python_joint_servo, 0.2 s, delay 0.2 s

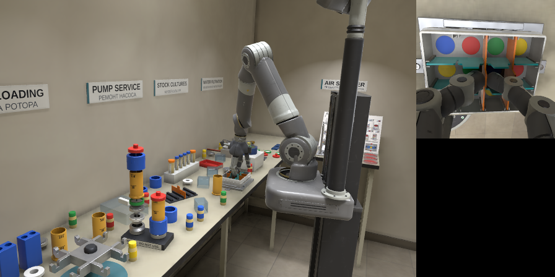R joints 17 26 -41 127 27 33 12, 335 -369 66, 8 -13 -99, -24 -96 10, 0, tips 0 -13 175, 30 100 174, 0 10 178, -30 108 170. Torso joints 696. Base. Camera 139 1222 595, 21 -95 -22, -97 -22 3
arm.servo_j([0.291, 0.458, -0.712, 2.210, 0.464, 0.579, 0.206])
arm.gripper.move(0.000)
arm.move_thumb(0.000, -0.013, 0.175)
arm.move_index(0.030, 0.100, 0.174)
arm.move_middle(0.000, 0.010, 0.178)
arm.move_ring(-0.030, 0.108, 0.170)
torso.move(0.696)
base.move(0.000, 0.000, 0.000)

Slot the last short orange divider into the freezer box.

arm.servo_j([0.291, 0.457, -0.713, 2.210, 0.463, 0.580, 0.206])
arm.gripper.move(0.007)
arm.move_thumb(0.000, -0.016, 0.175)
arm.move_index(0.030, 0.113, 0.166)
arm.move_middle(0.000, 0.014, 0.178)
arm.move_ring(-0.030, 0.115, 0.165)
